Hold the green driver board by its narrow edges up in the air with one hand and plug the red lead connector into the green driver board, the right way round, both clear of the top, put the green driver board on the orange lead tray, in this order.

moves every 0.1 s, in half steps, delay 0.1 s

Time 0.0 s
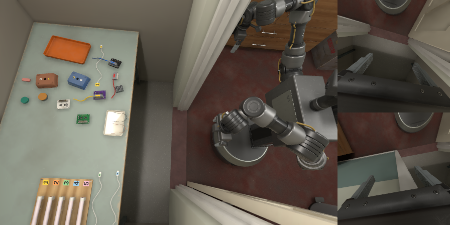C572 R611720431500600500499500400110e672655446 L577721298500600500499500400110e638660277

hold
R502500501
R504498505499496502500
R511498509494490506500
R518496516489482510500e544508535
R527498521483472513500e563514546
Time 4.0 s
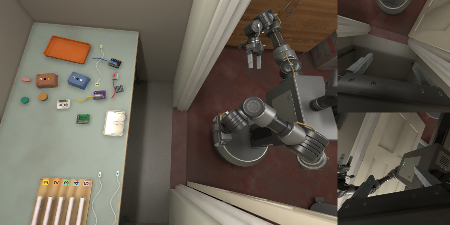C572 R644725390518537409572558538110e676735489 L577721299500600500499500400110e638660277

R506508429499448521500e362500445
R514510424502444523500e359480436
R519512420507442523500e361458421
R525514421513440525500e368432409
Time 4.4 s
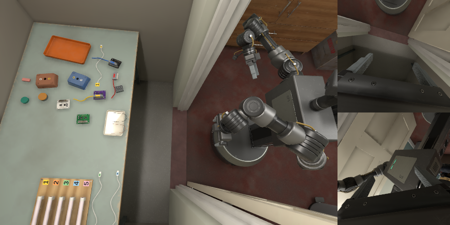C572 R645727377543541420546566559110e650733477 L577721299500600500499500400110e638660277

R529518426519442526500e382412399
R532522433525444525500e398396392
R533528443529446525500e416384385
R530532455534448526500e435374377
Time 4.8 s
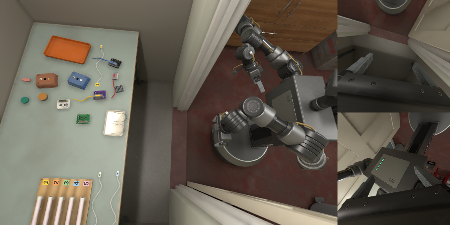C572 R651731363561558447509561578110e630715457 L577721298500600500499500400110e638660277

R524534465536452525500e457368372
R519532477539458524500e478370376
R513530487541462525500e495374375
R507526497539468524500e513384381
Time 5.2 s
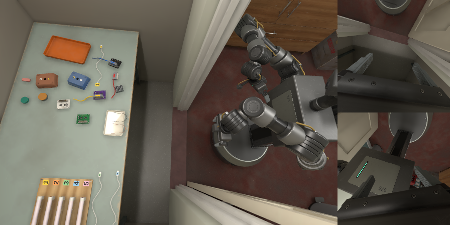C572 R655736357563575479478543588110e624696439 L577721298501600500499500400110e638660277

R500524504540472523500e525394388
R494518510537478520500e533406398
R492514514535484519500e536418407
R491508515530488516500e538432420
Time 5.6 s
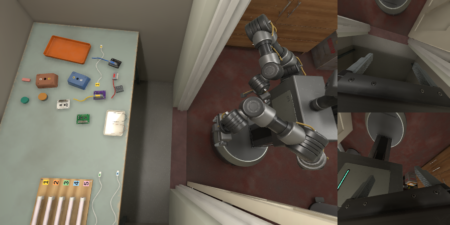C572 R655741358551585513455512589110e629672413 L577721298500600500499500400110e638660277

R491506515527490514500e537446429
R491502511521492511500e532460445
R492500509516494508500e525470456
R496498507510498506500
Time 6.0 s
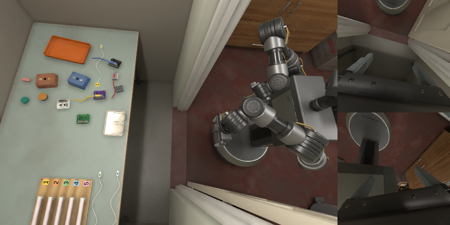C572 R653742360542585531450494586110e635664402 L577721298500600500499500400110e638660277

hold
R499500502
hold
hold
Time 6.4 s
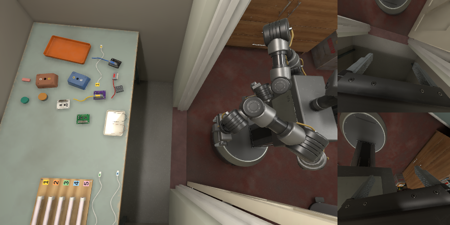C572 R653742361540585534450490586110e636663401 L577721298500600500499500400110e638660277

hold
L500498500
R500490500e501488498 L500488500e503488499
R500474500e501474498 L500474500e503474499
R500456500e504456498 L503456499e502458501
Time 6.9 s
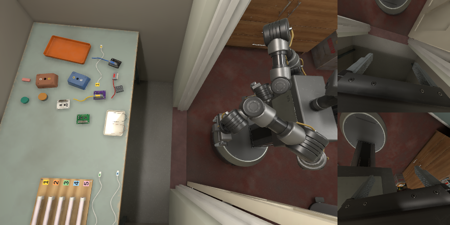C572 R653741361540585534450490586110e636661400 L577720299500600500499500400110e639658277

R503444499e506448499 L503444499e502452508
R502440501e508444498 L500440500e504448512
R502446501e504448498 L499446502e502450508
R500452500e499452497 L500452500e500452500
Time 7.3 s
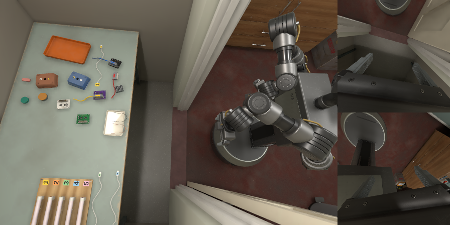C572 R653731361540585534450490586110e637651401 L577709298500600500499500400110e639649278

R500454500e499452497 L500454500e498452499
R500454500e499454497 L500454500e498454499
R500452500e501452498 L500452500e499454502
R500452500e498454499 L500452500e500452500
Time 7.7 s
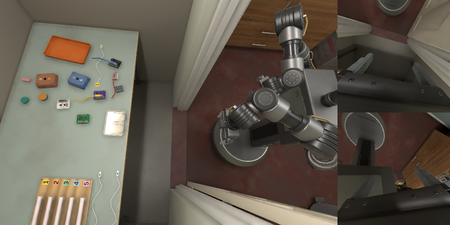C572 R653722361540585534449490586110e637642400 L577700298500600500499500400110e639640278

R500458500e494458499 L500458500e497454493
R500472500e489468498 L500472500e495460485
hold
R500498500
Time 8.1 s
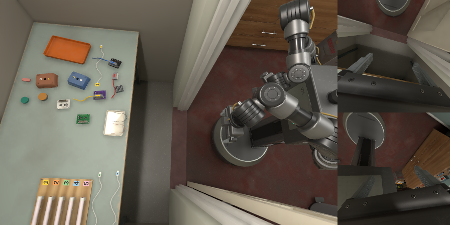C572 R653715361540585534450490586110e636635400 L577693299500600500499500400110e638632277

L500500500
hold
hold
hold
